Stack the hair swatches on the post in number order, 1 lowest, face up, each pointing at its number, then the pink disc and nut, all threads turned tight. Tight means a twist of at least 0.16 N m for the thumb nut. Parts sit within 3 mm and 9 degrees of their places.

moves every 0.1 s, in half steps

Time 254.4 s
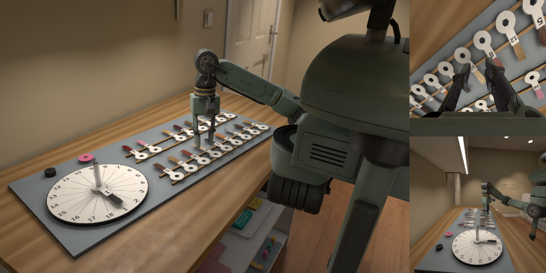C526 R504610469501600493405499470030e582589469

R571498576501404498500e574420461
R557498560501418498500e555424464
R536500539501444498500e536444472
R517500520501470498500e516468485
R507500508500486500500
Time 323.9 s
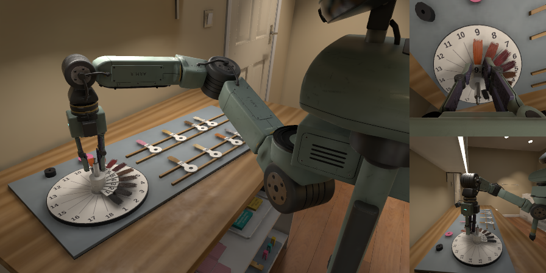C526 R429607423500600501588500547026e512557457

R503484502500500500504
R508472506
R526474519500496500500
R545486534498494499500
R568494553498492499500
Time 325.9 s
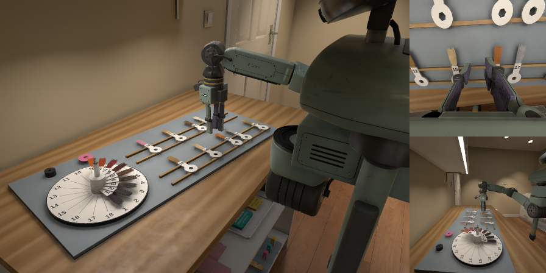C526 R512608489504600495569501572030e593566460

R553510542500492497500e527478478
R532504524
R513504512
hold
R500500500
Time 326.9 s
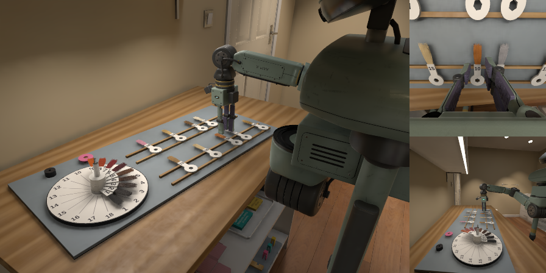C526 R520613495505600495566500575030e597564457

R500532497
R502528497
R503520500
R500512500
R498506499500500500488
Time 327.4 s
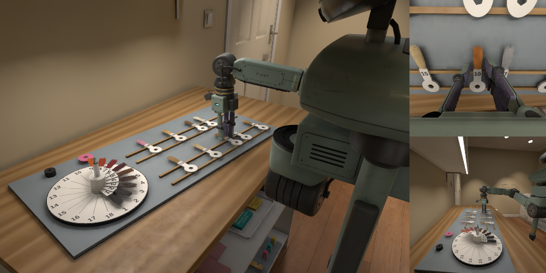C526 R521618495505600495566500575030e598567458

hold
hold
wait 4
R500500500
hold
hold
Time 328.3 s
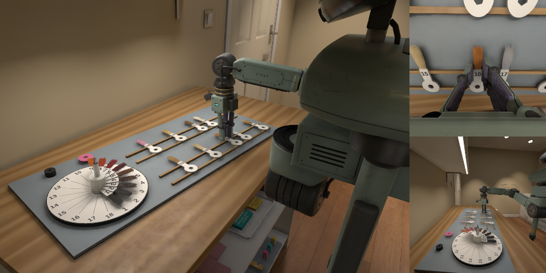C526 R521618495505600495566500575018e598567458

R497484498
R490462493
R474430481
R455404466
R427398448
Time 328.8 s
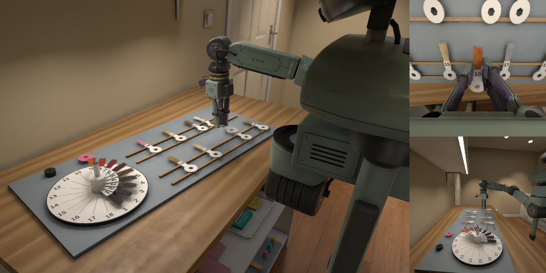C526 R513601489505600495566500575018e593560458

R408412433e429456514
R398442423e419478524
R396472422500500500500e418490526
R393490420
R393498420
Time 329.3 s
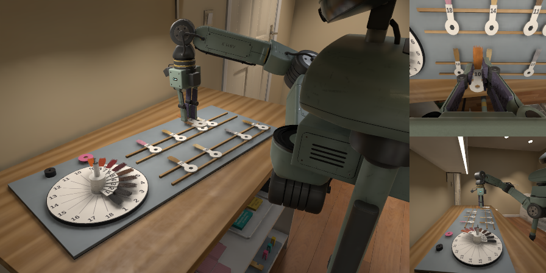C526 R486590469506600496566499575018e572552463

R394502421
R396502422
R395500424e394496501
R393500422e388516503
R393502422e386514495
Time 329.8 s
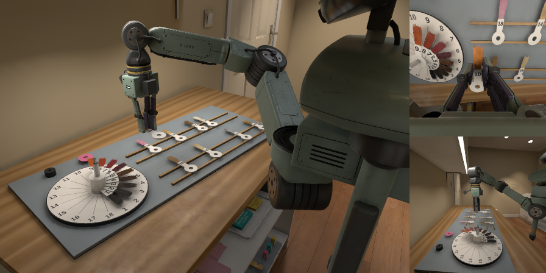C526 R457591447506600495566500575018e543550463

R396502422
R394500421
R393500422
R403502430
R418502439
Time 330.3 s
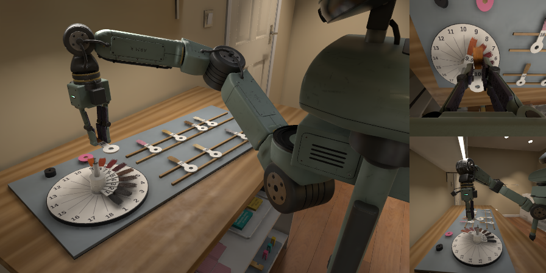C526 R430591427506600495566499575018e514549454

R443500460
R464500478
R483502492
hold
R500500500
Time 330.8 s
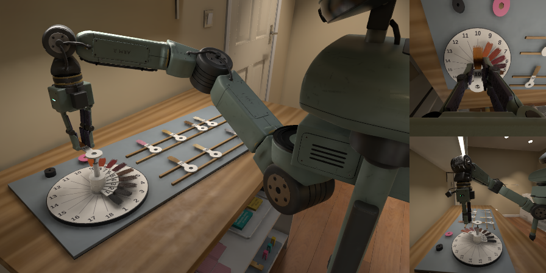C526 R424591422506600495566500575018e505550449

hold
hold
hold
R502508501500498500493
R502518501
R499524502
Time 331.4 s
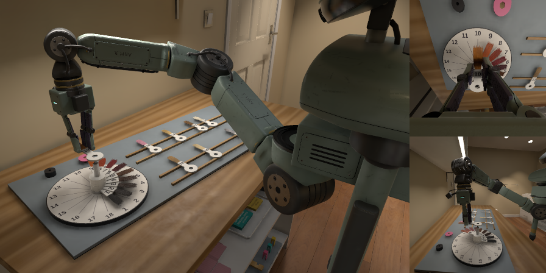C526 R424593422505600495565500576018e505550449

R500522500
R500518500
R500516500
R500518500
R500522500
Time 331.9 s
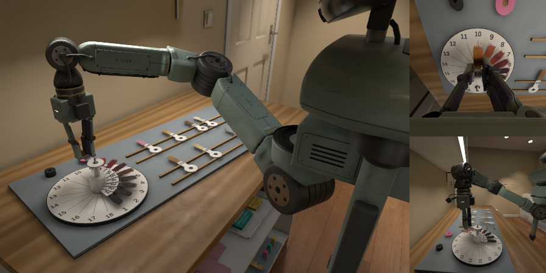C526 R424598422505600495565500576017e505552451

R500530500
R500534500
R502528501
R502520501
R500510500
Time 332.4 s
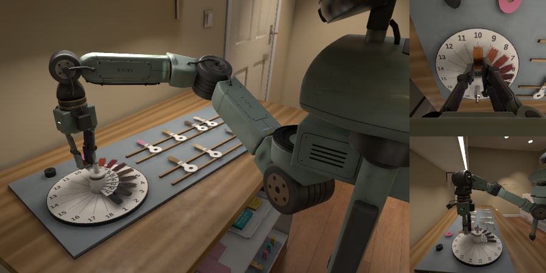C526 R424605422505600495565500576017e506555452

R500506500
hold
hold
hold
R500500500500500500510
R500500500500500500508
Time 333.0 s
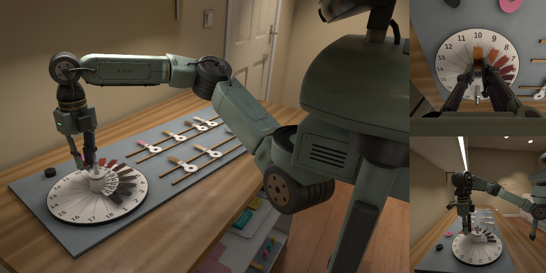C526 R424606422505600495565500576019e506556453

hold
hold
hold
hold
R503486502500500500505
R506472509
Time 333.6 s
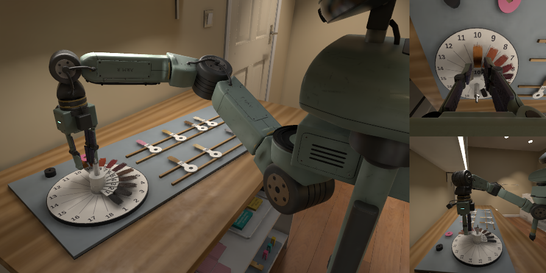C526 R424604422505600495565500576025e506555452

R518474526
R532486547
R550494573
R563498592
R569500602
